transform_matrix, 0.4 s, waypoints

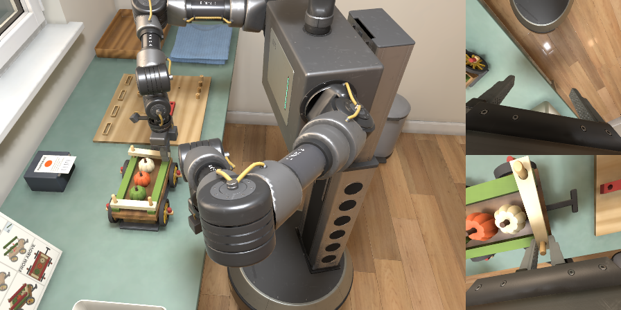R 462 -72 880, 0 0 -100, -26 -97 0, 21. L 364 298 940, 0 0 -100, -41 91 0, 110. Base. Camera 394 807 1761, -12 -68 -72, -99 17 0
right matrix: 0.966 -0.257 0.003 0.462 -0.257 -0.966 0.004 -0.072 0.002 -0.005 -1.000 0.880; gripper: 0.021
left matrix: -0.914 -0.406 0.002 0.364 -0.406 0.914 -0.003 0.298 0.000 -0.004 -1.000 0.940; gripper: 0.110
base: 0.000 0.000 0.000

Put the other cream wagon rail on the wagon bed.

right matrix: 0.968 -0.249 0.003 0.461 -0.249 -0.968 0.005 -0.072 0.002 -0.005 -1.000 0.877; gripper: 0.000
left matrix: -0.914 -0.406 0.002 0.364 -0.406 0.914 -0.003 0.298 -0.001 -0.004 -1.000 0.940
